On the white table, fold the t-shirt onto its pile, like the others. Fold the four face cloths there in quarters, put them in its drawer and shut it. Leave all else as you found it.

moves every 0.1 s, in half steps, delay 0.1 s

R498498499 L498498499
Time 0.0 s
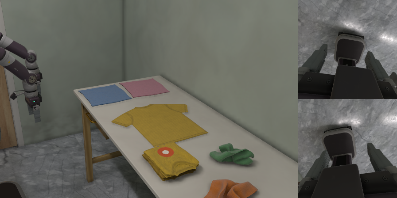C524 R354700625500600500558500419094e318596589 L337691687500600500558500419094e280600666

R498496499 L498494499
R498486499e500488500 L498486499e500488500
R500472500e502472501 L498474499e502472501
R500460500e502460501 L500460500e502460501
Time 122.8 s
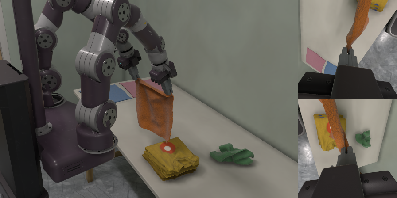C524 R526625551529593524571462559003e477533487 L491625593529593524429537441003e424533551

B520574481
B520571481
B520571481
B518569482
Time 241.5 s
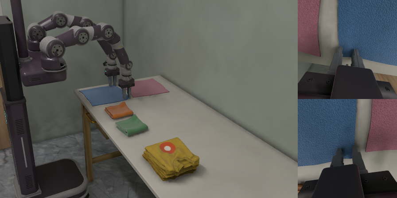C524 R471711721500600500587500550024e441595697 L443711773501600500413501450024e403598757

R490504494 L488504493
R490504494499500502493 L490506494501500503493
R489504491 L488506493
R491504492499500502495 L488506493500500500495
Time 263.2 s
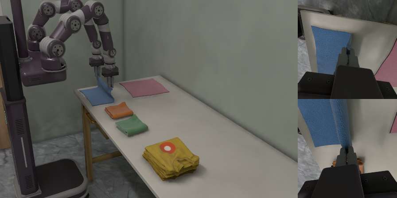C524 R446688707500600500587500550007e429565691 L419688757500600500589500545007e391568747

R462514478 L463512481500498500500
R462518478 L463516481499496502500
R464520479 L465518480
R467522481 L467520481
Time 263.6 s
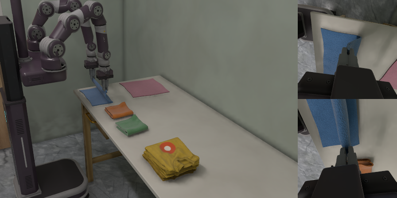C524 R438691703500600500587500550007e427565692 L411692753500600500588500547004e389568746

R469522482 L470522485500498500500
R470524485 L471522486
R471524486 L473522487500498500500
R476524486 L475522488
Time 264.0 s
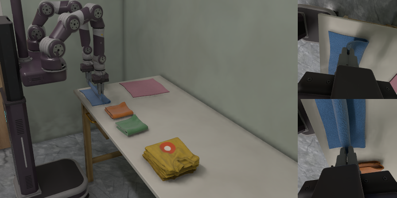C524 R432696700500600500587500550007e427569695 L405697750500600500588500548004e390571745

R478524487 L477522489500498500500
R479524488 L480522491
R482522492 L483522493500498500500
R484522491 L483520493
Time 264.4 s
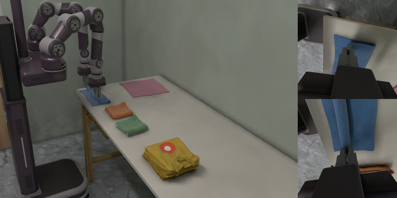C524 R427701697500600500587500550007e427574697 L401702748500600500587500549004e391575745

R486520492 L485518494500498500500
R493512496 L490510497
hold
hold
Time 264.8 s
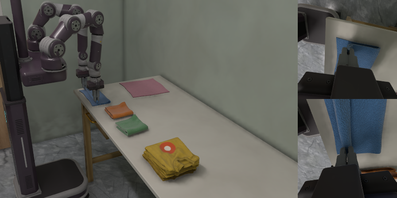C524 R425705696500600500587500550007e427578699 L399705747500600500587500549004e392578745

hold
R505486503 L505490503
R512476507e497488494 L514478508e504482505
R517470510 L519472511
R521466512 L524470514
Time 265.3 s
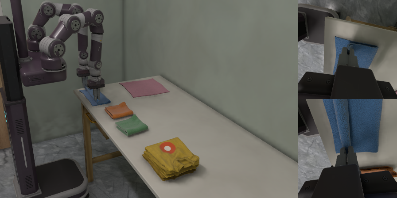C524 R427702697500600500587500550007e427574697 L401702748500600500587500549004e393575746

R523466511 L526470515e483478502
R527466513 L529468517501498498500e479482500
R529470517 L531470518
R535472520 L533474519
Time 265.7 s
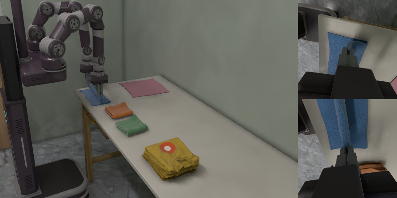C524 R432695700500600500587500550007e427568694 L406696752500600500587500550004e389571746

R535478520500500500500 L533480519
R533482519 L533484519
R529486517 L529486517
R524490514 L524488514
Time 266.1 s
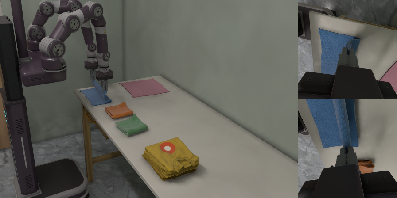C524 R439691704500600500587500550007e427566693 L413692755500600500587500550004e390570747

R508498502 L505496503
R491506492 L491506495
R479512488 L481512489
R476514486 L478514487
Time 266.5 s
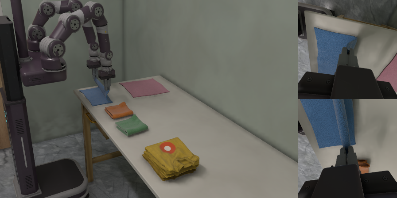C524 R441691705500600500587500550007e428566693 L415692757500600500587500550004e390570748

R474518485 L474516485
R474520485 L474518485
R474522485 L476520486
R474522485 L475522488
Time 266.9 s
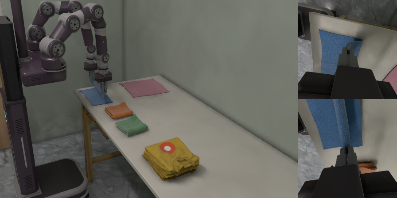C524 R436695703500600500587500550007e428569694 L410695754500600500587500550004e390572747

R476524486 L476522486
R479524488 L478524487
R481524489 L481524489
R484524488 L483522490
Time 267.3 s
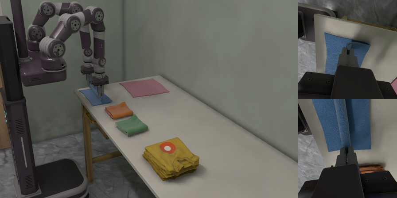C524 R431700700500600500587500550007e428574697 L406701751500600500587500550004e391575747

R486522492e504514505 L484518491e498518496
R488518493e506520510 L486514492e493516496
R491510495 L490508494
L497502498
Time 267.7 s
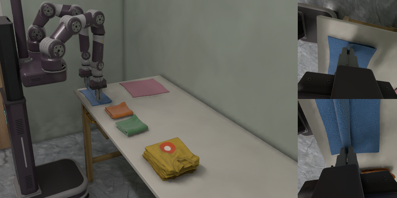C524 R428705698500600500587500550007e429579699 L402705749500600500587500550004e391579746

hold
hold
R494498494500500500510 L493498496500500500510
R490498494500500500517 L488498493500500500519
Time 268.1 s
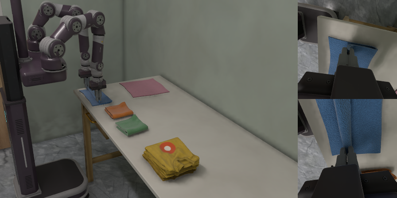C524 R428706698500600500587500550007e429579699 L402706749500600500587500550004e391580746

R486498492e499500502 L486496492e487498495
R486498492500500500512 L486496492500500500512e486498492
R486498492e501500503 L486496492e487498495
R488496493500500500512e495500501 L486496492500500500513e490498494
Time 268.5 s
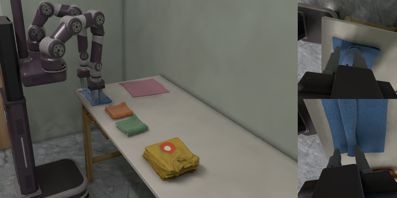C524 R426705696500600500587500550036e428579700 L400705748500600500587500550035e389579744

R488498493e497498501 L488496493e490498494
R486498492500500500512e501500503 L486498492500500500512e488500493
R486496492 L486496492e488498493
R486498492 L486498492e492500493
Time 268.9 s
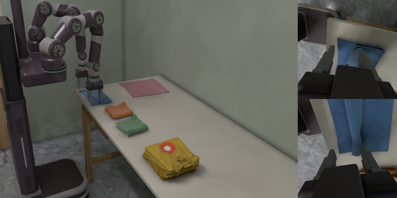C524 R424705695500600500587500550060e427578700 L397705747501600500587499550060e387579743

Le496500495
R497498498
hold
hold
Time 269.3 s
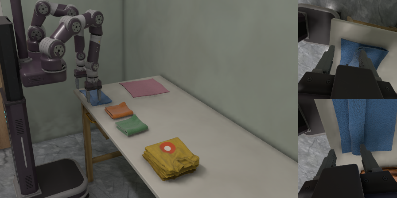C524 R422705694500600500587500550060e427578700 L396705746500600500587500550060e385579743

L498498499
R498498496 L497498498
R491498492 L490498494
R483498490 L481498489
R479494488 L478494487
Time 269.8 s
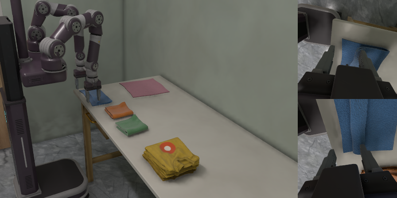C524 R421705694500600500587500550060e427578700 L395705745500600500587500550060e385578742

R481488489 L478488487
R486480492 L484480491
R491472495 L490472494
R497470498 L495470497
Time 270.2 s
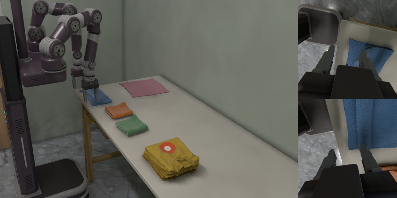C524 R417701692500600500587500550060e424575700 L391701743501600500587499550060e382574741

R498472499 L498472499
R500484500 L498484499e502484501
R500494500
hold
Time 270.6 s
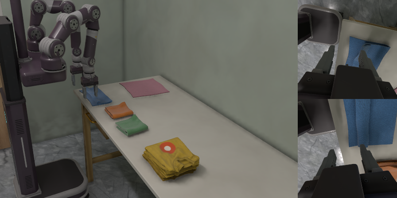C524 R417697692500600500587500550060e423571699 L390697743500600500587500550060e381571740

L498498499
R498498499 L501496498
R504500505e498500499 L509498501e514500504
R514502512e501502498 L518502506e524502507
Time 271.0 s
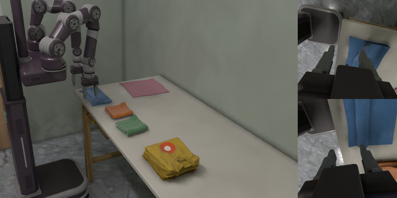C524 R418697692500600500587500550060e423571699 L391697743500600500587500550060e382571740

R519504518e504502500 L525504508e531506511
R520506521e507504504 L532504509
R519508523 L532508509
R519512523 L530512508
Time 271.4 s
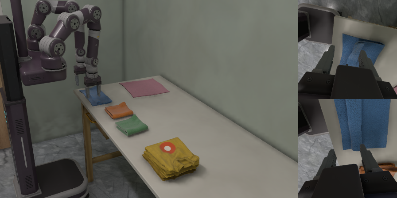C524 R422699697499600500587501550060e424572700 L398699745500600500587500550060e388572742

R518518520 L530516508
R516524516 L528522507
R512526511 L520526505
R506528506 L512528503
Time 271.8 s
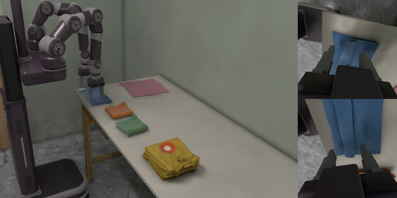C524 R426703700500600500587501550060e426576701 L403703746500600500587500550060e391576743

R499526502 L503526499
R493522496 L496522495
R490510494 L490512494
R488502493 L486502492
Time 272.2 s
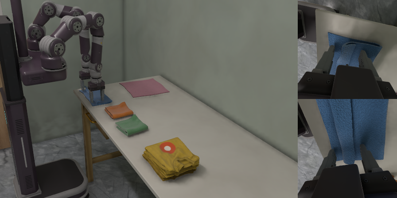C524 R425709700500600500587500550060e427582703 L403708746500600500587500550060e393582743

R484498491 L484498491
R483498490 L483498490
R483500490 L483500490
R481500489 L481500489
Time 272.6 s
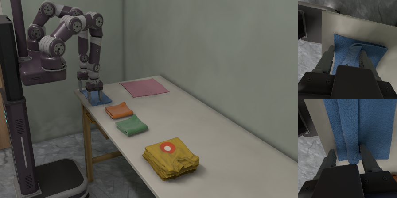C524 R423709699500600500587500550060e426582703 L401708745500600500587500550060e393582743

R480500486 L479498488
R479500485 L478498487
R478500487 L478500487
R478500487 L478500487
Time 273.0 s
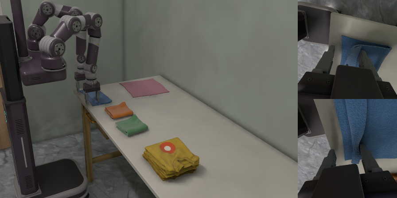C524 R418709696500600500587500550060e424583704 L396709742500600500587500550060e392582741

R478500487 L478500487
R478500487 L478500487
R479498488 L479498488
R479496488 L479496488
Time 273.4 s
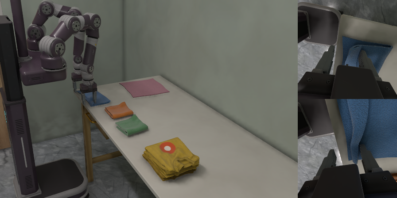C524 R414709694500600500587500550060e422584706 L392709740500600500587499550060e391582740

R483494490 L481494489
R484492491 L483492490
R486492492 L486492492
R488490493 L488492493
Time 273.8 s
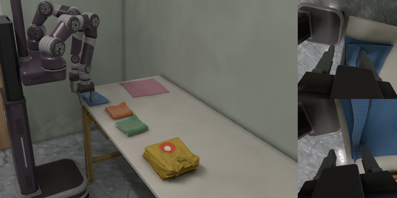C524 R410708692500600500587500550060e419583707 L388707737501600500587499550060e390581738

R494486494 L491486495
R498480496 L497480498
R500474496 L498476499
R502472497 L497474501
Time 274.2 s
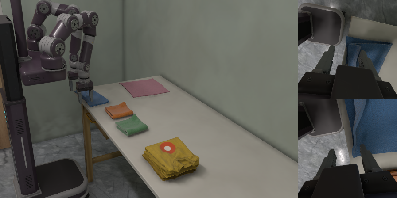C524 R410704691500600500587500550060e419579705 L387704737501600500587499550060e389577737

R502474497 L497474501
R501478498 L499478502
R501486498 L500486500
hold
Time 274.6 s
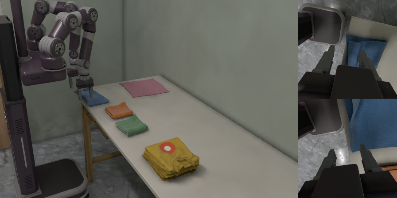C524 R410700691500600500587500550060e418575704 L387700737501600500587499550060e387573737

hold
hold
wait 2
R508506502500500500493 L509502492500500500496
R518514506500500500485 L524504486500500500492
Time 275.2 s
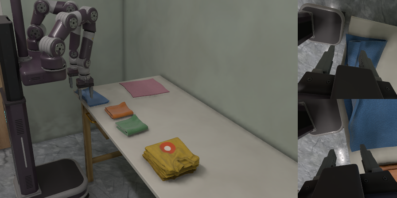C524 R411700691500600500587500550058e419575703 L387700737500600500587500550060e387573737

R522518506 L531504483
R522518506501500498493 L531504483500500500496
R521518508 L528506484
R518518508 L527506486
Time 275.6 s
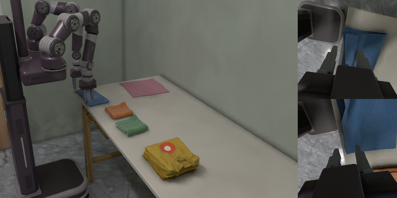C524 R415704692500600500587500550038e423579703 L394701734500600500587500550048e390574733

R511514504 L517508491
R504512500 L506512497
R500510500 L500514500
R499510502 L498514499
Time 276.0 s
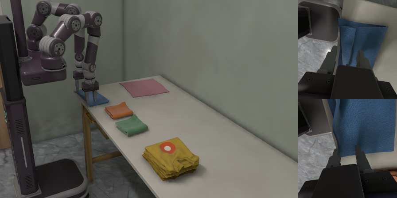C524 R418707693500600500587500550038e425582703 L397703732500600500587500550048e392577732

R498512499 L498514499
R498512499 L498514499
R500510500 L500514500
R498510499 L500514500
